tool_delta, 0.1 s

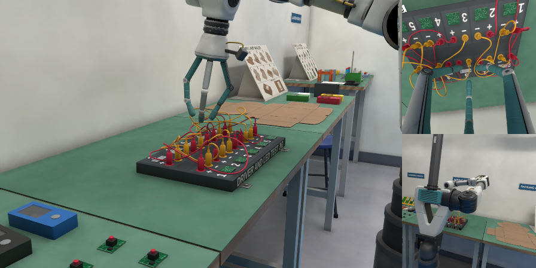R 5 190 938, -14 99 7, -90 -10 -41, 41, tips 0 -26 199, 22 12 199, -25 15 199. Base. Camera 1102, 0 25 97, 100 -1 0

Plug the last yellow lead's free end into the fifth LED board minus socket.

R514490472487483500505t500497500i503502500m500500500 B500500500
